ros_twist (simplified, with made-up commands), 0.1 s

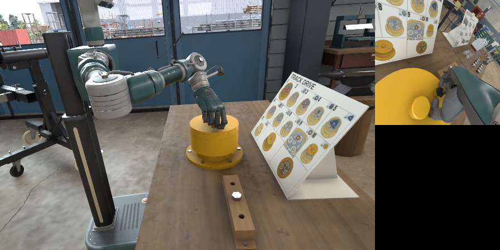R 470 -376 133, -1 0 -100, 36 -93 0, 18, tips 17 24 106, 17 69 108, 7 43 73, -9 40 63, -22 40 57. Base. Camera 304 -1056 453, 10 91 -40, 99 -13 -6

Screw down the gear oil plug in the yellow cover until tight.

twist: {linear: {x: -0.005, y: -0.006, z: -0.001}, angular: {x: 0.03, y: 0.00, z: 2.01}}
gripper: {position: 0.017}
thumb: {thumb_x: 0.000, thumb_y: 0.000, thumb_z: 0.000}
index: {index_x: 0.000, index_y: 0.000, index_z: 0.000}
middle: {middle_x: 0.000, middle_y: 0.000, middle_z: 0.000}
ring: {ring_x: -0.005, ring_y: 0.005, ring_z: 0.014}
little: {little_x: 0.000, little_y: 0.000, little_z: 0.000}
cmd_vel: {linear: {x: 0.001, y: 0.000}, angular: {z: -0.01}}
